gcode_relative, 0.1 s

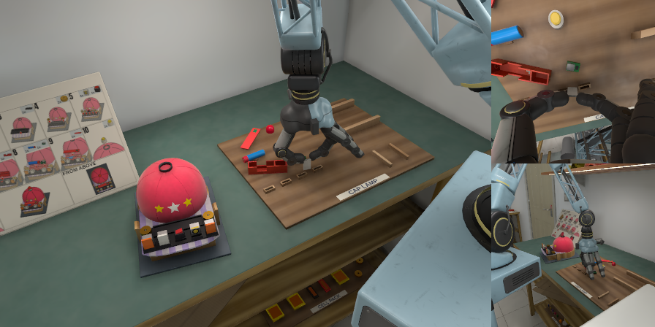R 504 -117 51, -4 -6 -100, -55 -83 7, 11, tips 0 -19 158, 30 118 162, 0 15 160, -30 119 162. Camera 77 481 656, 56 -52 -64, -71 -70 -6

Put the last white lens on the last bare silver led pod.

G91 G1 X0.5 Y14.8 Z11.1 A0.0 B0.0 C0.0 S0.0
M100 (thumb) 0.0 1.4 -0.9
M100 (index) 0.0 -1.6 1.2
M100 (middle) 0.0 -1.4 -0.8
M100 (ring) 0.0 -2.1 1.4
